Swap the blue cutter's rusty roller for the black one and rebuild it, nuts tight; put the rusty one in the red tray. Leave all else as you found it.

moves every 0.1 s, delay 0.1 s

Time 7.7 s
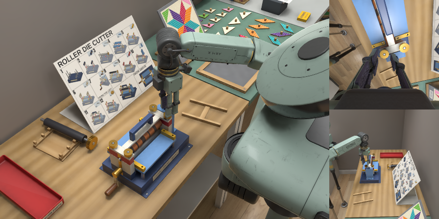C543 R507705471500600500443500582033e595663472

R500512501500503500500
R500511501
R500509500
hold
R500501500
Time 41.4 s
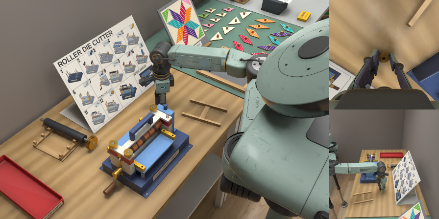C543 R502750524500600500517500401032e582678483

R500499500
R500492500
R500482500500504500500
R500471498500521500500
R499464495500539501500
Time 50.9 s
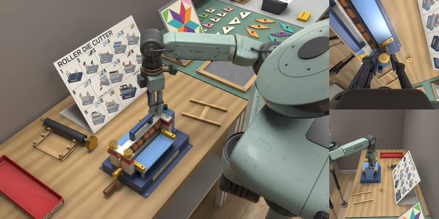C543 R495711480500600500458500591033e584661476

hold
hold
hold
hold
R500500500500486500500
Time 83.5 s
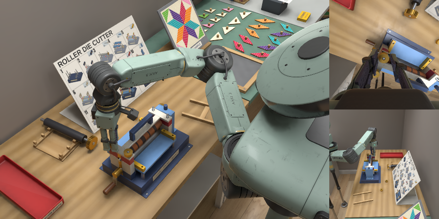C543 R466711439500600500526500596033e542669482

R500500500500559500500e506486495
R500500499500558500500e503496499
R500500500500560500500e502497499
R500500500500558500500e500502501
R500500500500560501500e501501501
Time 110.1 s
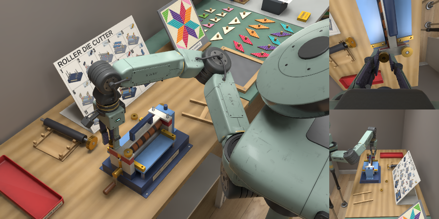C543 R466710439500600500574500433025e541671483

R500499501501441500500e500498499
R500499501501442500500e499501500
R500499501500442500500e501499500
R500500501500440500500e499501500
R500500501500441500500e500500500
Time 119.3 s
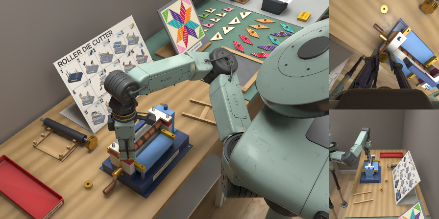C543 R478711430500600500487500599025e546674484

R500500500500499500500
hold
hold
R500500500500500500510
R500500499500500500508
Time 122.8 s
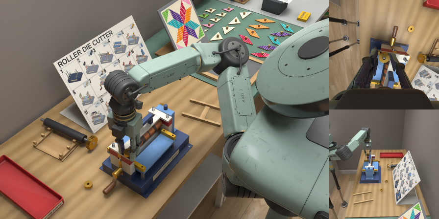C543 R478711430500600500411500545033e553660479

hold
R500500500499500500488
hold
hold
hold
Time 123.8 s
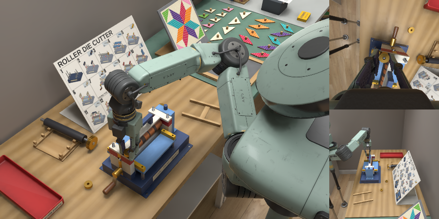C543 R478711430500600500406500534026e553661480

R500500500500442500500
R500500500500441500500e491518506
R500500500500441500500e497506502
R500500500500442500500e498504501
R500500500500442500500e500501500
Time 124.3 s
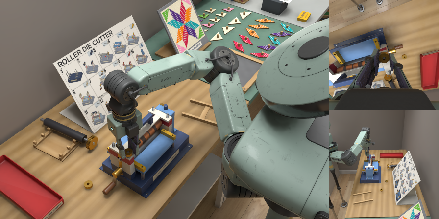C543 R478710430500600500427500432025e547671484

R500500500500441500500e502497499
R501500500500440500500e499501500
R501500500500441500500e500502501
R501500500500442500500e501498499
R500500500500440500500e501500500
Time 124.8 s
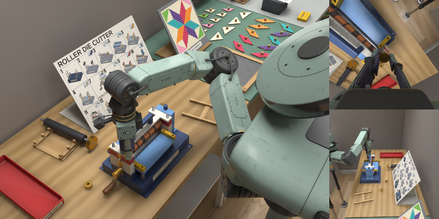C543 R478710430500600500530500405025e547672484

R500500500500441500500e499503501
R500500500500440500500e500500500
R500500501500441500500e503496499
R500500501500442500500e502498499
R500500501500441500500e499501500
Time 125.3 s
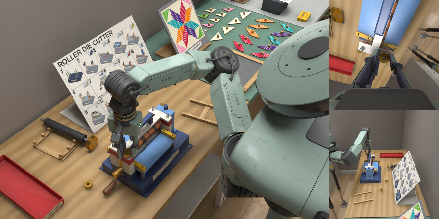C543 R478710430500600500599500485025e547671484

R500500501500441500500e500500500
R500500501500441500500e500498499
R500500501500441500500e497501499
R500500501500441500500e499501500
R500500500501440500500e499498499
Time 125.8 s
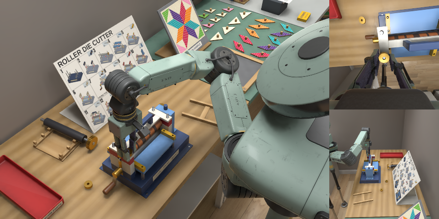C543 R478710430500600499556501583025e547672484

R500500500501442500500e497504501
R499500500500450500500
R499500500500473500500
R499500500500493500500
hold
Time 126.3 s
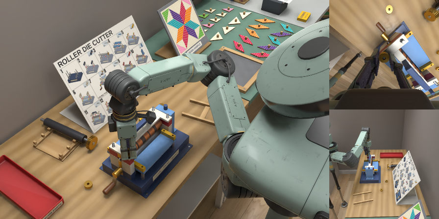C543 R478710430500600500480500598025e545676485

R500500500500500500500
R500500500500500500510
R500500500500500500507
hold
hold
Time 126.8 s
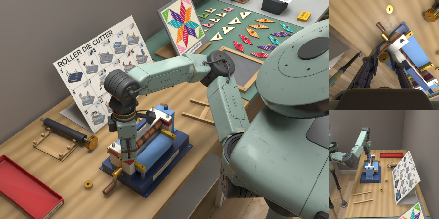C543 R478710430500600500480500598033e545676485

R500500500500510500500e504492498
R500500500500533500500
R500500500500551500500
R500500500500557500500e516469490
R500500500500559500500e512476491
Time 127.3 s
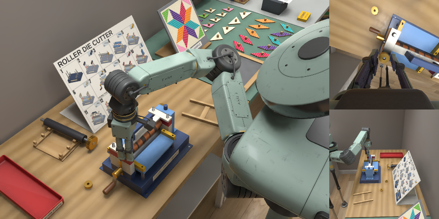C543 R478710430500600500533500594033e548669483

R500499500500559500500e507487495
R500500501500558501500e503496498
R500500500500559500500e501499500
R500500500500559500500e498503501
R500500500500558500500e500500500
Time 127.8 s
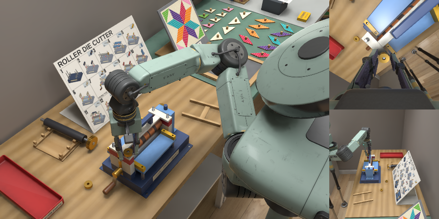C543 R478710430500600500599500511033e552662480

R500500500500559500500e501499500
R500500500500559500500e499502501
R500500500500559500500e499503501
R500500500500559500500e501497499
R500500500500559500500e501497499
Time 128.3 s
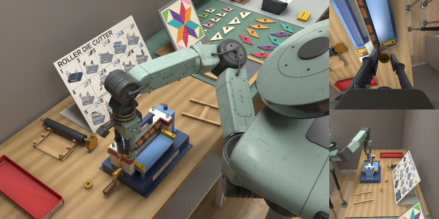C543 R478710430500600500552500415033e552662481

R500500500500558500500e499502501
R500500500500560500500e499503501
R500500500501560500500e499502501
R500500500501558500500e500498499
R500500500500559500500e500500500
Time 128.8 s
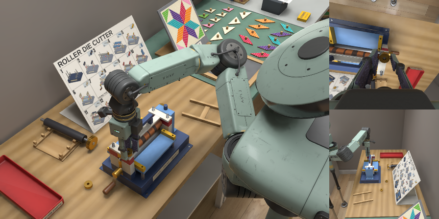C543 R478710430500600500446500416033e552662481

R500500500500559500500e500500500
R500500500500558500500e499502501
R500500500500560500500e501497499
R500500500500559500500e502496498
R500500500500549500500e503495497
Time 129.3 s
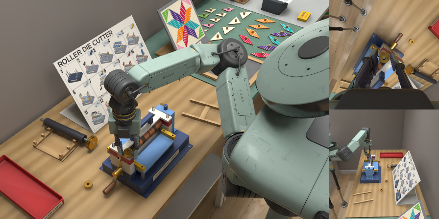C543 R478710430500600500401500511033e552662480

R500500500500527500500
R500500500500507500500
hold
hold
R500500500500500500489
hold
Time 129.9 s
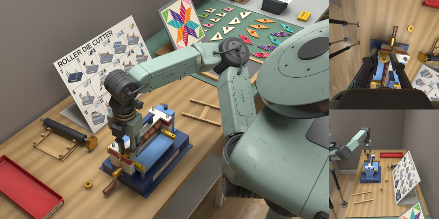C543 R478710430500600500411500545033e553660479

hold
hold
hold
hold
R500500500500491500500
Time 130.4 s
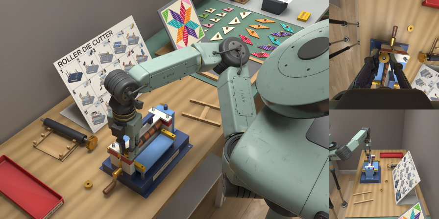C543 R478710430500600500411500545026e553660479

R500500500500468500500e491519509
R500500500500449500500
R500500500500442500500
R500500500500442500500e491519506
R500500500500441500500e497507502
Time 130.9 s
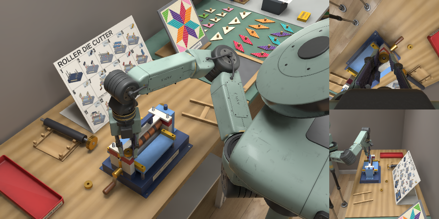C543 R478710430500600500405500470025e548670483

R500500500500442500500e501499500
R501500500500441500500e502499500
R501500500500442500500e502498499
R501500500500441500500e501499499
R501500500500440500500e499503501
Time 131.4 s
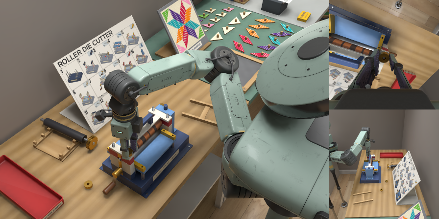C543 R478710430500600500485500401025e547671484

R500500500500441500500e500500500
R500500501500441500500e501497499
R500500501500440500500e499501500
R500500501501441500500e499502501
R500500501500440500500e500499499
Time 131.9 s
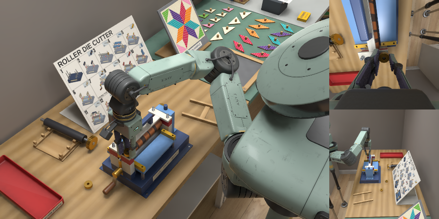C543 R478710430500600500583500444025e547671484

R500500501500442500500e500501500
R500500501500442500500e498502500
R500500501501442500500e500499500
R500500501501441500500e500498499
R499500501500441500500e498502500
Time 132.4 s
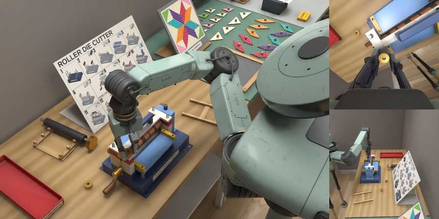C543 R478710430500600500591500540025e547672484

R499500500500441500500e499500500
R499500500500442500500e502493498
R499499500500441500500e498503501
R500500500500451500500e495508502
R500500500500472500500
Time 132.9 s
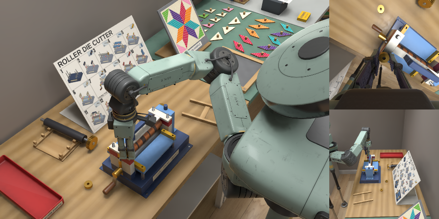C543 R478710430500600500494500600025e547672484

hold
hold
R500500500500500500510
R500500500500500500507
hold
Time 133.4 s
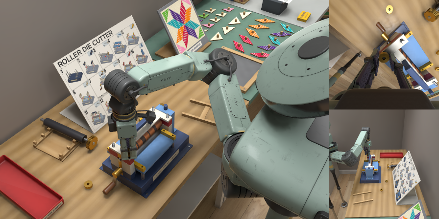C543 R478710430500600500480500598029e546673484

hold
R500500500500502500500
R500500500500520500500
R500500500500544500500e513475492
R500499500500556500500
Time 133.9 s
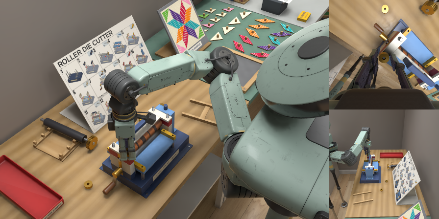C543 R478710430500600500502500600033e547672484

R500499500500558501500e511479492
R500500500500559501500e506490496
R500500500500559500500e503495498
R500500500500558500500e500499499
R500500500500559500500e499502501
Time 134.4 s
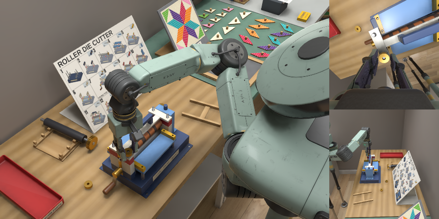C543 R478710430500600500590500543033e552662480

R500500500500560500500e500499500
R500500500500559500500e500499500
R500500500500560500500e500502501
R500500500500559501500e499503501
R500500500500559501500e499503501
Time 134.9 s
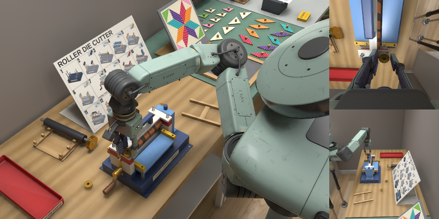C543 R478710430500600500577500437033e552662480

R500500500500558500500e500498499
R500500500500558500500e500498499
R500500500500558500500e500500500
R500500500500559500500e499502501
R500500500500559500500e500498499
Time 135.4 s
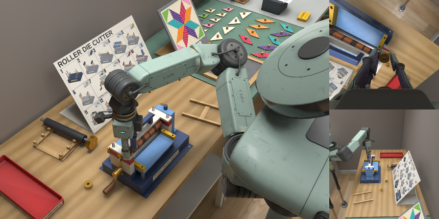C543 R478710430500600500478500403033e552662480

R500500500500560500500e500499500
R500500500500560500500e499503501
R500500500500560500500e499503501
R500500500500560500500e501497498
R500500500500558500500e501496498
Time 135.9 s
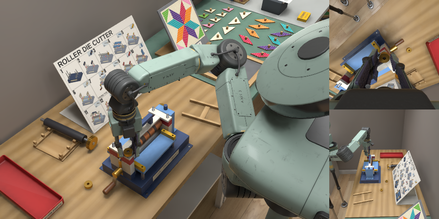C543 R478710430500600500402500478033e552662481

R500500500500558500500e505489495
R500500500500538500500
R500500500500514500500
R500500500500503500500
hold
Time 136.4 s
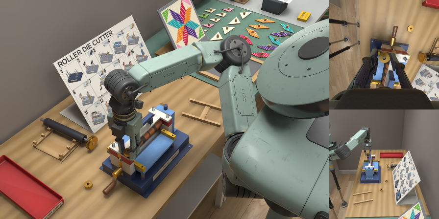C543 R478710430500600500411500545033e554658479

R500500500500500500489
hold
hold
hold
hold
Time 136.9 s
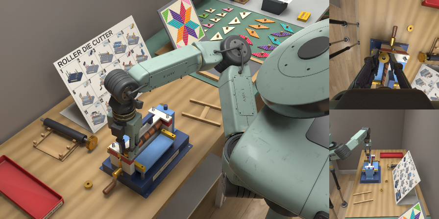C543 R478710430500600500411500546026e554658478

hold
R500500500500498500500
R500500500500479500500
R500500499500456500500
R501499500500445500500e485532513
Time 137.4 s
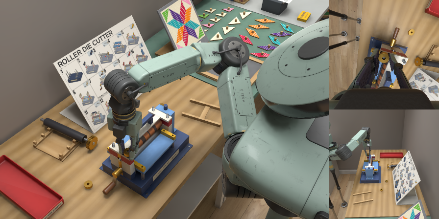C543 R478710430500600500403500524025e553660479

R501499500500442500500
R501500500500441500500e490519506
R501500500500441500500e498506502
R501500500500441500500e500501500
R501500500500441499500e501499500
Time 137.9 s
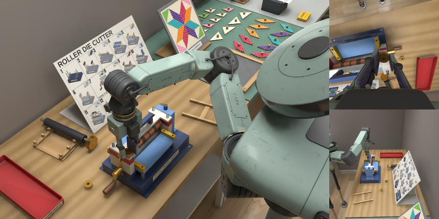C543 R478710430500600500435500424025e547671484

R501500500500441499500e502496499
R501500501500440500500e501500500
R501499501500441500500e500503501
R500499501500441500500e500500500
R500499501500441500500e501497499
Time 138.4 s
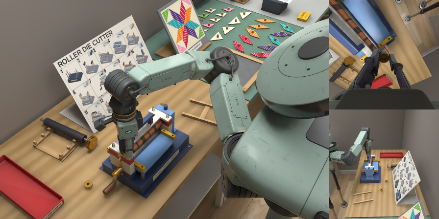C543 R478710430500600500529500404025e547672484

R500499501501441500500e499501500
R500499501501441500500e499500500
R500499501500441500500e501497499
R500499501500440500500e500500500
R499499501500441500500e498502500
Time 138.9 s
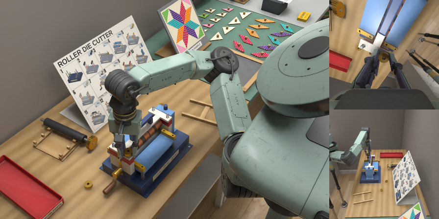C543 R478710430500600500600500496025e547671484

R499499501500441500500e500498499
R499499500500440500500e503494499
R499499500500441500500e501496499
R499499500500442500500e499500500
R499499500500441500500e500499500
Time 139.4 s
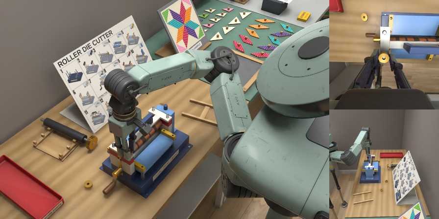C543 R478710430500600500556500583025e547671484

R499499500500443501500e497506502
R500499500500462501500
R500500500500485500500
hold
hold
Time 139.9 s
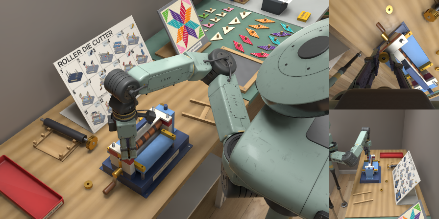C543 R478710430500600500480500598025e546674484

R500500499500500500510
R500500499500500500507
hold
hold
R500500501500502500500
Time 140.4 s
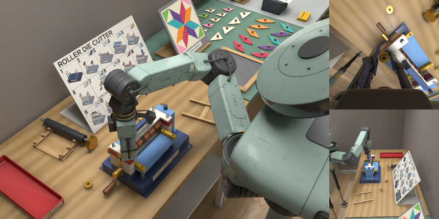C543 R478710430500600500480500598033e546674484

R500500501500521500500
R500500500500544500500e513476493
R500499499500556500500
R500499500500558500500e513474490
R500500500500558500500e508485494
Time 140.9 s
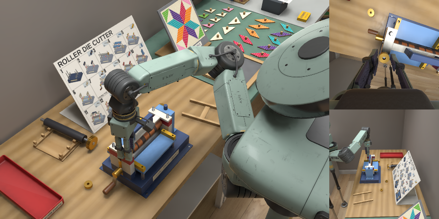C543 R478710430500600500545500590033e550665482

R500500500500559500500e503495498
R500500500500560501500e499503501
R500500500500559501500e500502501
R500500500500558500500e500500500
R500500500500559500500e500500500
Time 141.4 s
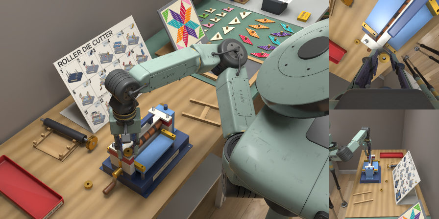C543 R478710430500600500600500500033e552662481

R500500500500560500500e500502501
R500500500500559500500e501499500
R500500500500559500500e501499500
R500500500500560500500e501499500
R500500500500559501500e500501501
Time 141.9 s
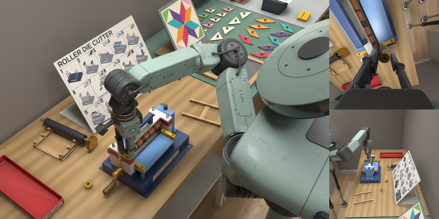C543 R478710430500600500543500410033e552662480

R500500500500559501500e499504502
R500500500500558500500e500500500
R500500500500560500500e500498499
R500500500500560500500e499500500
R500500500500560500500e499502501
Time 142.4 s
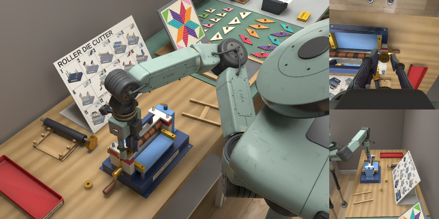C543 R478710430500600500437500422033e552662480

R499500500500559500500e501498499
R500500500500559500500e501498499
R500500500500558500500e500501501
R500500500500558500500e504491496
R500500500500539500500
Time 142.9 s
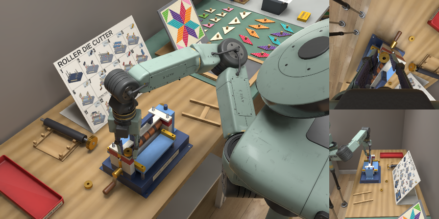C543 R478710430500600500401500511033e552662480

R500499500500515500500
R500500500
hold
R500500500500500500489
hold
